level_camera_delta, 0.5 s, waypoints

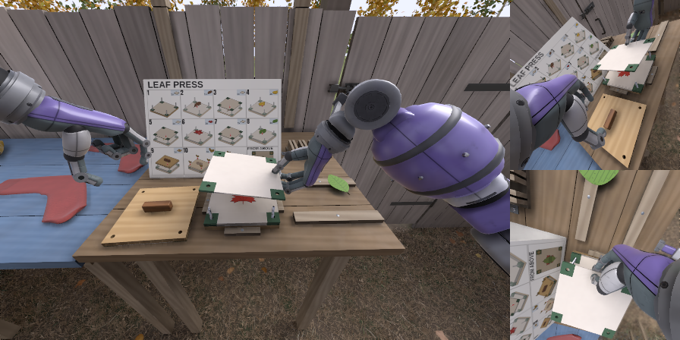R 42 232 335, -89 34 31, 32 94 -11, 0, tips 20 57 116, 23 66 125, 4 66 125, -12 65 121. L -248 184 260, 0 100 0, -56 0 -83, 42, tips 15 -8 117, 15 -86 119, 6 -44 74, -10 -40 66. Base. Head 0 35. Camera 336, 0 57 82, 100 0 0

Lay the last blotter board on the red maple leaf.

R493525500506498484500t504522483i498480493m500498499r500497499 L500500500500500500501t500500500i500500500m500500500r500500500 B500500500 E500500
